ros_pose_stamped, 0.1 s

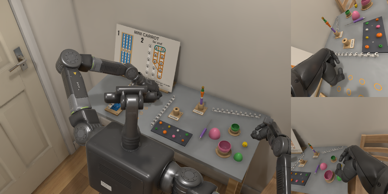R 424 -335 221, 13 69 -71, 98 -18 1, 0, tips 18 36 106, 19 58 107, 6 43 75, -10 40 66, -22 39 60. L 506 210 60, 0 1 -100, -61 79 1, 7, tips 17 -31 106, 18 -62 108, 7 -43 74, -10 -41 66, -21 -39 59. Base. Camera -407 -428 1132, 58 44 -69, 55 -83 -5
right_pose: {position: {x: 0.4238, y: -0.3346, z: 0.2210}, orientation: {x: -0.708, y: -0.594, z: -0.295, w: 0.243}}
right_gripper: {position: 0.0000}
right_thumb: {thumb_x: 0.0177, thumb_y: 0.0360, thumb_z: 0.1062}
right_index: {index_x: 0.0186, index_y: 0.0579, index_z: 0.1074}
right_middle: {middle_x: 0.0062, middle_y: 0.0432, middle_z: 0.0745}
right_ring: {ring_x: -0.0099, ring_y: 0.0402, ring_z: 0.0665}
right_little: {little_x: -0.0216, little_y: 0.0389, little_z: 0.0600}
left_pose: {position: {x: 0.5061, y: 0.2102, z: 0.0601}, orientation: {x: 0.324, y: -0.946, z: -0.005, w: 0.000}}
left_gripper: {position: 0.0067}
left_thumb: {thumb_x: 0.0174, thumb_y: -0.0310, thumb_z: 0.1063}
left_index: {index_x: 0.0179, index_y: -0.0624, index_z: 0.1076}
left_middle: {middle_x: 0.0066, middle_y: -0.0430, middle_z: 0.0737}
left_ring: {ring_x: -0.0096, ring_y: -0.0406, ring_z: 0.0656}
left_little: {little_x: -0.0213, little_y: -0.0392, little_z: 0.0593}
base: {forward: 0.0000, left: 0.0000, turn_left: 0.000}

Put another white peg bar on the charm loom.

right_pose: {position: {x: 0.4239, y: -0.3349, z: 0.2209}, orientation: {x: -0.708, y: -0.594, z: -0.295, w: 0.243}}
right_thumb: {thumb_x: 0.0176, thumb_y: 0.0360, thumb_z: 0.1062}
right_index: {index_x: 0.0185, index_y: 0.0581, index_z: 0.1075}
right_middle: {middle_x: 0.0060, middle_y: 0.0437, middle_z: 0.0743}
right_ring: {ring_x: -0.0100, ring_y: 0.0401, ring_z: 0.0664}
left_pose: {position: {x: 0.5084, y: 0.1896, z: 0.0593}, orientation: {x: 0.405, y: -0.914, z: -0.002, w: -0.002}}
left_gripper: {position: 0.0069}
left_thumb: {thumb_x: 0.0175, thumb_y: -0.0308, thumb_z: 0.1063}
left_index: {index_x: 0.0175, index_y: -0.0622, index_z: 0.1071}
left_middle: {middle_x: 0.0066, middle_y: -0.0431, middle_z: 0.0739}
left_ring: {ring_x: -0.0097, ring_y: -0.0406, ring_z: 0.0657}
left_little: {little_x: -0.0209, little_y: -0.0395, little_z: 0.0586}
